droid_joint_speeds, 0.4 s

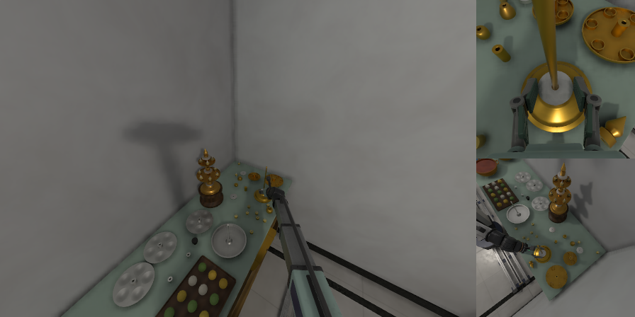R joints -29 77 165 165 25 -30 148, 848 492 60, 55 54 -64, 70 -72 0, 52. Torso joints 699. Base. Camera 31 216 909, 71 43 -55, 52 -85 0

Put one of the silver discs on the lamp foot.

[0.00, 0.00, 0.001, 0.001, 0.01, 0.01, -0.01, 0.32, 0.000, 0.000, 0.000, 0.000]
